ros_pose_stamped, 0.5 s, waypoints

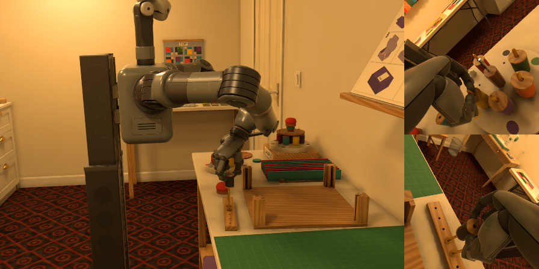R 294 -193 122, 0 1 -100, -87 -49 0, 13, tips 17 25 108, 26 65 109, 6 45 64, -13 42 57. L 378 248 65, -3 1 -100, 98 -17 -3, 0, tips 17 -36 106, 24 -53 107, 6 -45 64, -14 -43 56. Base. Camera 72 -1464 560, 11 97 -22, 99 -12 -2
right_pose: {position: {x: 0.2939, y: -0.1933, z: 0.1225}, orientation: {x: -0.864, y: 0.503, z: 0.003, w: 0.003}}
right_gripper: {position: 0.0131}
right_thumb: {thumb_x: 0.0172, thumb_y: 0.0253, thumb_z: 0.1077}
right_index: {index_x: 0.0256, index_y: 0.0652, index_z: 0.1092}
right_middle: {middle_x: 0.0056, middle_y: 0.0447, middle_z: 0.0640}
right_ring: {ring_x: -0.0135, ring_y: 0.0419, ring_z: 0.0569}
left_pose: {position: {x: 0.3782, y: 0.2475, z: 0.0651}, orientation: {x: -0.766, y: -0.643, z: 0.009, w: 0.013}}
left_gripper: {position: 0.0000}
left_thumb: {thumb_x: 0.0168, thumb_y: -0.0360, thumb_z: 0.1055}
left_index: {index_x: 0.0245, index_y: -0.0527, index_z: 0.1074}
left_middle: {middle_x: 0.0056, middle_y: -0.0452, middle_z: 0.0637}
left_ring: {ring_x: -0.0136, ring_y: -0.0430, ring_z: 0.0561}
base: {forward: 0.0000, left: 0.0000, turn_left: 0.000}

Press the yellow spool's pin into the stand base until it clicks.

right_pose: {position: {x: 0.2958, y: -0.1921, z: 0.1222}, orientation: {x: -0.864, y: 0.503, z: 0.004, w: 0.001}}
right_gripper: {position: 0.0000}
right_thumb: {thumb_x: 0.0182, thumb_y: 0.0299, thumb_z: 0.1059}
right_index: {index_x: 0.0256, index_y: 0.0577, index_z: 0.1060}
right_middle: {middle_x: 0.0056, middle_y: 0.0448, middle_z: 0.0640}
right_ring: {ring_x: -0.0132, ring_y: 0.0411, ring_z: 0.0573}
left_pose: {position: {x: 0.3790, y: 0.2489, z: 0.0692}, orientation: {x: -0.766, y: -0.642, z: 0.013, w: 0.015}}
left_thumb: {thumb_x: 0.0188, thumb_y: -0.0420, thumb_z: 0.1046}
left_index: {index_x: 0.0235, index_y: -0.0470, index_z: 0.1058}
left_middle: {middle_x: 0.0056, middle_y: -0.0447, middle_z: 0.0637}
left_ring: {ring_x: -0.0135, ring_y: -0.0430, ring_z: 0.0560}
